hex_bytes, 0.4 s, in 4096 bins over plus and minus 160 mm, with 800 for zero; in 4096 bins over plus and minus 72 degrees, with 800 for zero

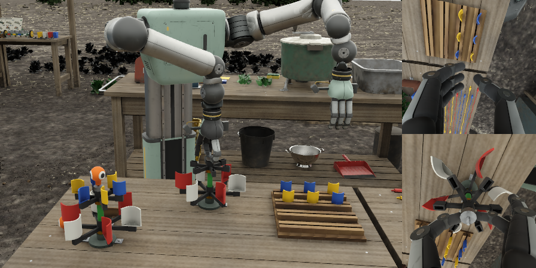R 37 544 1371, -1 100 1, -32 -1 95, 21, tips 0 -21 128, 23 79 145, 0 17 131, -23 78 145. L 450 416 1388, 0 100 0, 0 0 100, 17, tips 0 18 145, 23 -16 147, 0 -17 147, -23 -16 146. Base. Camera 1550, 0 31 95, 100 -1 0

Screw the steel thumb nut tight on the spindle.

80B7E1801806803D6CF3E800800800800800800800800800800800800800800800800800800DDA800800800800800800800800800800800800800800800
